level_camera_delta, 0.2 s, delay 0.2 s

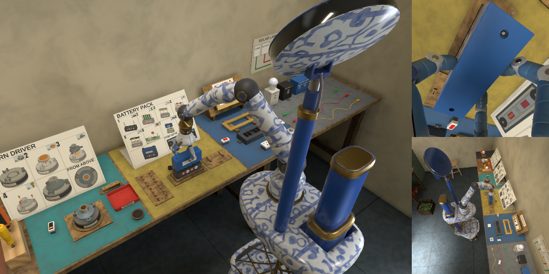R -101 1022 1146, -4 100 1, -59 -3 80, 51, tips 0 -41 140, 25 16 136, -24 16 135. Base. Camera 1138, 0 62 78, 100 0 0

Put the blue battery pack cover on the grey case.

R501517500500500500485t500516494i499491499m501490497 B500500500
